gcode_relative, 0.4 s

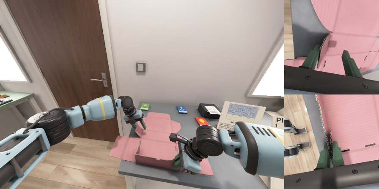R 462 -80 53, 4 35 -94, 100 1 5, 7. L 632 118 50, 0 -43 -90, 1 -90 43, 51. Base. Camera 207 19 528, 86 18 -47, 20 -98 0

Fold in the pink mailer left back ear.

T1 G91 G1 X-0.3 Y0.0 Z-1.9 A0.0 B0.0 C0.0 S0.0
T2 G91 G1 X1.8 Y-40.1 Z5.8 A20.0 B0.0 C0.1 S50.4
